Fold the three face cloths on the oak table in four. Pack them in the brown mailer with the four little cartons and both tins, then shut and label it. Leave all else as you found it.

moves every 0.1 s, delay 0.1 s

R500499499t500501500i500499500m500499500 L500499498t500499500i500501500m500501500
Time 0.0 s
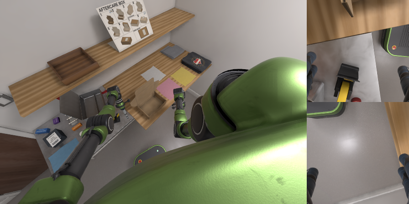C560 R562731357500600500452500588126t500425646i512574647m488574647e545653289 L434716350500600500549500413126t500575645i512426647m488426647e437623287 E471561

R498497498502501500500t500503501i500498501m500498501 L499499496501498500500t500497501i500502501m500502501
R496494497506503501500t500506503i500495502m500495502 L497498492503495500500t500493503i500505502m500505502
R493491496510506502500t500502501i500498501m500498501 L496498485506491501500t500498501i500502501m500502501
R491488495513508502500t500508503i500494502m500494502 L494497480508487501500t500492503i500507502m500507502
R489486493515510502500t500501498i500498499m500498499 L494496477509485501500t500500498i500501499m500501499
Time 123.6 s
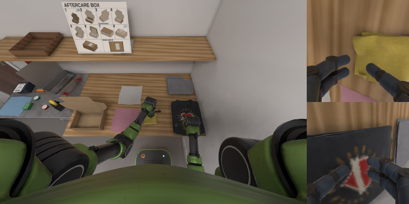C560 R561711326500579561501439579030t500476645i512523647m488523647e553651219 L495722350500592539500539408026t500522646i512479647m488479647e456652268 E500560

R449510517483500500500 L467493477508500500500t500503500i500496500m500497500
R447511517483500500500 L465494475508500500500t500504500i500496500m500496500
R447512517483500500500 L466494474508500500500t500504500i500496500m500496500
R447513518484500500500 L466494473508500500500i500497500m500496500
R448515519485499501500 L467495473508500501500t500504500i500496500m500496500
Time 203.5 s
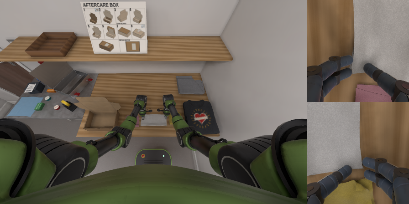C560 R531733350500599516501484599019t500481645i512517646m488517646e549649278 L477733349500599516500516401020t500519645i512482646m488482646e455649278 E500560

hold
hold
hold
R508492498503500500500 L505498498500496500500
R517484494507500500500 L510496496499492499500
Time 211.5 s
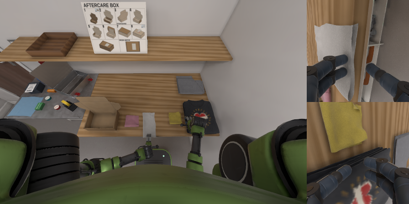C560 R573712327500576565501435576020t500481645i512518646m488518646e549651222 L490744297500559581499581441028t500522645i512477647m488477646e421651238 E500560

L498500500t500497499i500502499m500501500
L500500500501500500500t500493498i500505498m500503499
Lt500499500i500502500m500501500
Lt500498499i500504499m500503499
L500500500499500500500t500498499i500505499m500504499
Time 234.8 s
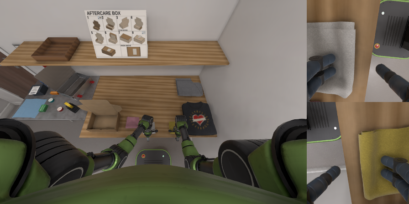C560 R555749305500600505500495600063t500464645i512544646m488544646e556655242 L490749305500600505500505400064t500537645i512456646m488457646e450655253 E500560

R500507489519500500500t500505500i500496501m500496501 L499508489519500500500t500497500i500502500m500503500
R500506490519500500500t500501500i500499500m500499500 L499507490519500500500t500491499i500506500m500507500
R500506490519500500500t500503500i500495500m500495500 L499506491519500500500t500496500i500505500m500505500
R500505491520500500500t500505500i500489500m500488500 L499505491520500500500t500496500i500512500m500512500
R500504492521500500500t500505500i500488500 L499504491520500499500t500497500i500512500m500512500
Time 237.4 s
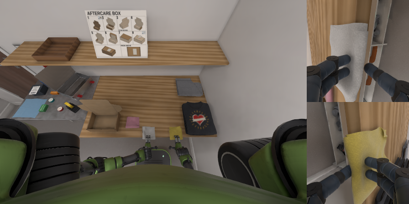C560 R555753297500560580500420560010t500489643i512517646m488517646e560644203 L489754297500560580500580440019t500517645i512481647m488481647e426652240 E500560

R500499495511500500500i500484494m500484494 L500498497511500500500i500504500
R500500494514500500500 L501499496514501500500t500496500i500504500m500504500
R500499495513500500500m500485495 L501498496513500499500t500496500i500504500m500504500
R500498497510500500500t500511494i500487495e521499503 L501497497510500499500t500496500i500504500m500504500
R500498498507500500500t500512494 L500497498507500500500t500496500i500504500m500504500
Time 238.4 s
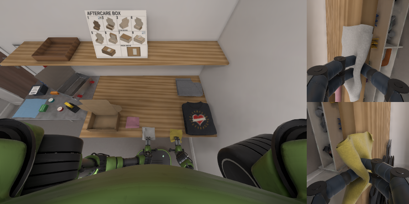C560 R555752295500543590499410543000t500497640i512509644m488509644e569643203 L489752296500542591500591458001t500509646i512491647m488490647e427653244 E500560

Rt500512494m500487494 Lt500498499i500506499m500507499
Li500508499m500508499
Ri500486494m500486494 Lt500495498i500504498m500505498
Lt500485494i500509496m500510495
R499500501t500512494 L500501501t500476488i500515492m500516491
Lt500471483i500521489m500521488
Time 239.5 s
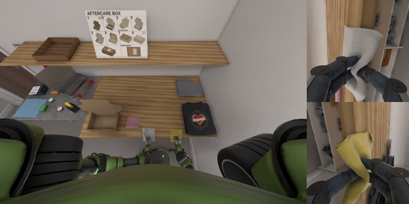C560 R555752296500543590499410543000t500497640i512509645m488509645e570643203 L489752296501542591500591458000t500507646i512493647m488493647e427653245 E500560

R501492502497500500500 L499493502497500500500
R501483504493500500500 L499484504493500500500
R500472506488500500500 L499473507487500500500i500519490
R498464508484500500500 L499464508483499500500
R498460510482502501500 L500459510482498499500t500475485
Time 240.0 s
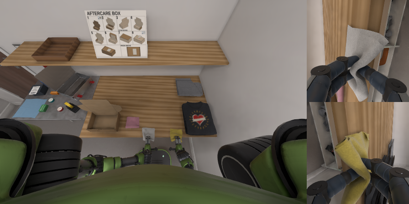C560 R555745297501551586499414551000t500497640i512509645m488509645e564641197 L489746297500551586500586449000t500506646i512494647m488494647e421651239 E500560

R498459512482504502500 L501459511482496499500
R499459514482507502500 L502460513483494499500
R500460515483508502500 L502460515483492499500
R500462517483510502500 L501462517484490498500
R500465516483510501500 L501466517484489498500
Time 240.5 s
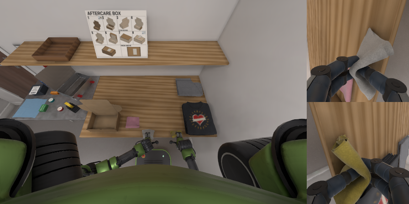C560 R554730301505571571505429570000t500497640i512509645m488509645e562641197 L489730301496571571505571429000t500506646i512494647m488493647e421650232 E500560

R499469517484511502500 L500472516485489498500
R500473516486512502500 L501479516486488498500
R500477515489514504500 L500485515489486496500
R500480514492516505500 L500489514493484495500
R500481513495518506500 L500491513495483494500
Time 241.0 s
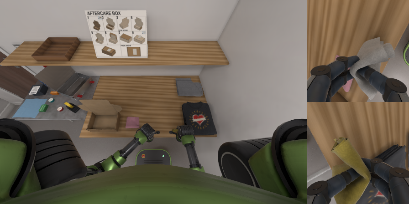C560 R554717307512585552521447582000t500497640i512509645m488509645e560647208 L489719308489585552521553418000t500506646i512494646m488494647e432653232 E500560

R499482512496518506500 L500492513496482494500
R499482511497518506500 L499493513497482494500
R499482512497518507500 L498494513497481494500
R498483512496518507500 L499494513497482494500
R498484512496518507500 L499493513497482494500
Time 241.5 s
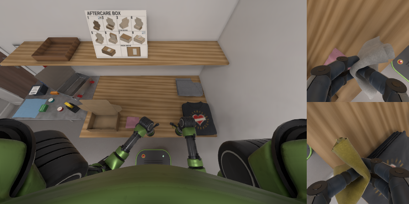C560 R554709313516589542547455576000t500498640i512509645m488509645e558650216 L489716313484589542547544424000t500506645i512494646m488494647e437654235 E500560

R498485511496518506500 L498494512497482494500
R498485511497518506500 L498494512497482493500
R498485511497518506500 L498495512496482493500
R498486510496518507500 L497495512496482493500
R498487510496518507500 L498496512496482494500
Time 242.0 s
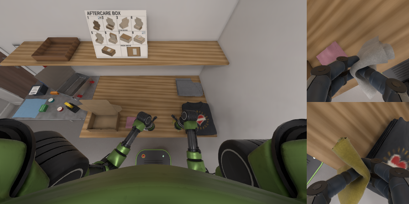C560 R554702317518593532570465562000t500498640i512509645m488509645e556652224 L488713319483593533571535438000t500506645i512494646m488494647e440654238 E500560

R497488510496518507500 L498496512497482494500
R497489510497518506500 L497496511497482494500
R497489510497518506500 L497496511497481494500
R497490509497518506500 L497496511497481493500
R497491509497518507500 L497497511497482493500
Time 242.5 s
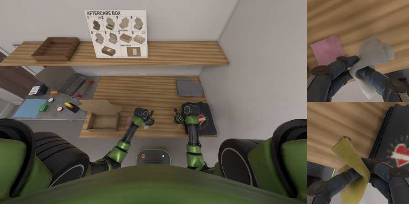C560 R552697322516596522588476542000t500498640i512509645m488509645e556654232 L487712324484596523588524459000t500506645i512494646m488494647e443655241 E500560

R497493508497519507500 L496498511497482493500
R497494508497519507500 L496498511497482494500
R497495508496518507500 L496498510497482494500
R497496508497518506500 L496498510497482494500
R497497507497515505500 L497499509497484494500
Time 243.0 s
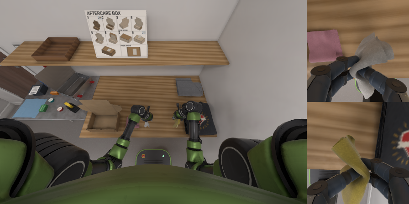C560 R551694326511599513598487516000t500498640i512509645m488509645e555654237 L486711329489598514598513484000t500505645i512494646m488494647e445655243 E500560

R497498504498512504500 L497499507498488495500
R498498502499508503500 L498499504499492497500
hold
hold
R500500499
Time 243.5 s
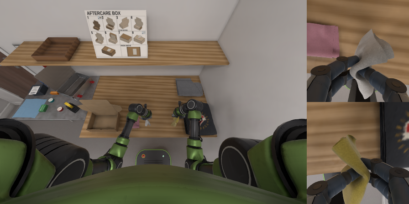C560 R550694328507599509600493500000t500498640i512509645m488509645e555655239 L485711332493599509600507501000t500505645i512494646m488494647e445655244 E500560

hold
hold
hold
L500500498
R500499498 L500499497
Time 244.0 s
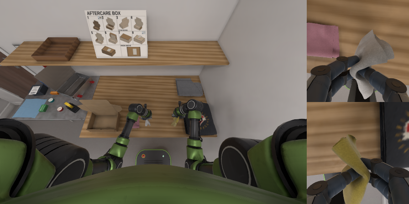C560 R550694328507599509600493500000t500498640i512509645m488509645e555655239 L485711332493599509600507501000t500505645i512494646m488494647e445655244 E500560

hold
hold
hold
hold
hold
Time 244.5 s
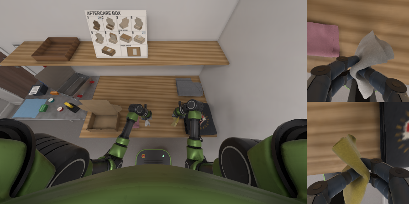C560 R550694328507599509600493500000t500498640i512509645m488509645e555655239 L485711332493599509600507501000t500505645i512494646m488494647e445655244 E500560

hold
hold
B500501500
B500507500
B500519500
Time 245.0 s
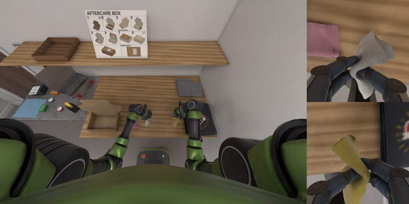C560 R550694328507599509600493500000t500498640i512509645m488509645e555655239 L485711332493599509600507501000t500505645i512494646m488494647e445655244 E500560

B500533500
B500544500
B500553500
B500558500
B500558499
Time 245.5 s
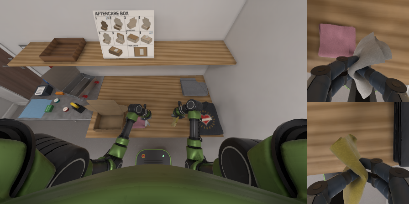C560 R549694328507599509600493500000t500498640i512509645m488509645e554655239 L484711332493599509600507501000t500505645i512494646m488494647e443655244 E500560

B500554499
B500548500
R504500499 B500539500
B500526500
B500513500
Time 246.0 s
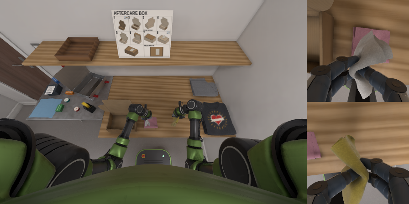C560 R551694328507599509600493500000t500498640i512509645m488509645e557655239 L486711332494599509600506501000t500505645i512494646m488494647e447655244 E500560

hold
hold
hold
hold
hold
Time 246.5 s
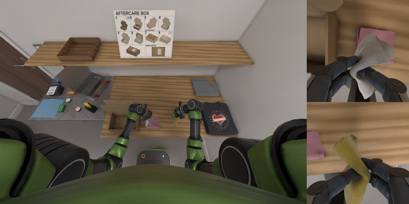C560 R550694328507599509600494500000t500498640i512509645m488509645e554655239 L485711332493599509600507501000t500505645i512494646m488494647e444655244 E500560

hold
hold
hold
hold
hold
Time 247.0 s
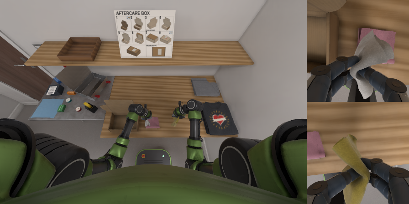C560 R551694328507599509600493500000t500498640i512509645m488509645e556655239 L486711332493599509600507501000t500505645i512494646m488494647e446655244 E500560

hold
hold
hold
hold
hold
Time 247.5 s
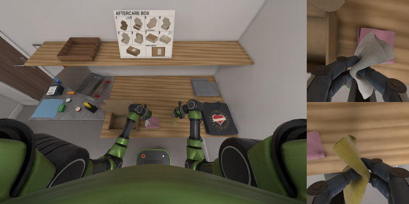C560 R550694328507599509600493500000t500498640i512509645m488509645e556655239 L485711332493599509600507501000t500505645i512494646m488494647e445655244 E500560

hold
L485505500500500498500
L470510501500501496500
L460515500500501492500
L459516500500501488500
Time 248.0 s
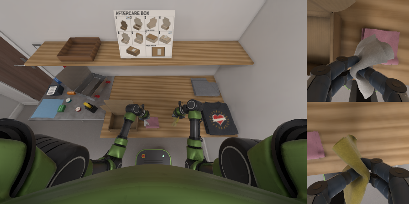C560 R550694328507599509600493500000t500498640i512509645m488509645e555655239 L477714332498600509600502500000t500505645i512494646m488494647e445655242 E500560

L459516499500501486500
L460517499500501484500
L461518499500501484500
L461520499500501483500
L462522499500502484500
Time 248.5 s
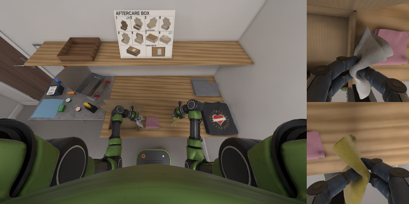C560 R550694328507599509600493500000t500498640i512509645m488509645e555655239 L462721332519598508598481499000t500505645i512494646m488494647e446655243 E500560

L463525500500502484500
L465526500500502485500
L468527499500501486500
L471527499500501488500
L474527499500500490500
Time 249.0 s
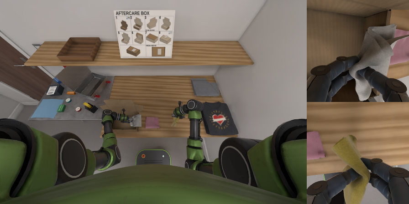C560 R550694328507599509600493500000t500498640i512509645m488509645e556655239 L448732332543590508590458496000t500505645i512494646m488494647e442654255 E500560

L477525499500500494500
L479523499500500496500
L481520499
L483517499
L485513499
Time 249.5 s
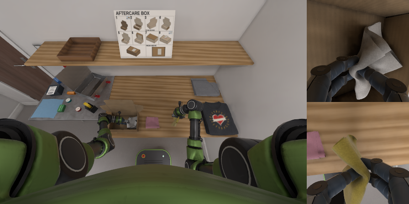C560 R550694328507599509600493500000t500498640i512509645m488509645e556655239 L438742332551586508586449496000t500505645i512494646m488494647e432651269 E500560

L488510499
L492505499
hold
hold
hold
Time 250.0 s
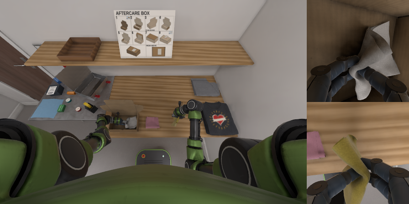C560 R550694328507599509600493500000t500498640i512509645m488509645e556655239 L434746332550586508586450496000t500505645i512494646m488494647e426648276 E500560

hold
hold
L501499499
L502499499
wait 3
L498500500500500504500t500476486
L495502500499500508500t500482490i500514493m500515493
